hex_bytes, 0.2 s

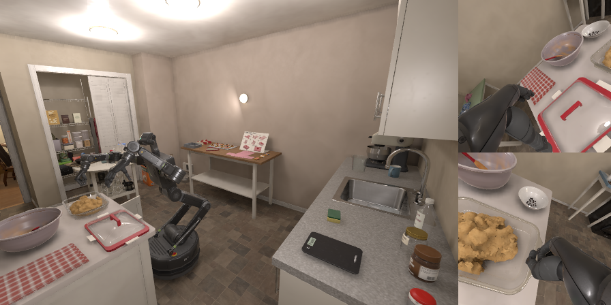R -1179 639 1485, 33 94 1, -73 26 -63, 0, tips 35 65 102, 20 42 64, 6 40 64, -10 38 58, -22 37 55. L -654 444 1080, 0 100 0, 73 0 68, 96, tips 15 12 123, 21 -106 124, 4 -106 125, -13 -107 122, -28 -104 102. Base. Camera 763, 0 25 97, 100 2 0

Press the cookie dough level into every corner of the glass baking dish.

9C5742910800800800FFF8008008008008008008008008008008008008008008007FB800802800800800000800800800800800800800800800800800800800800800800800800
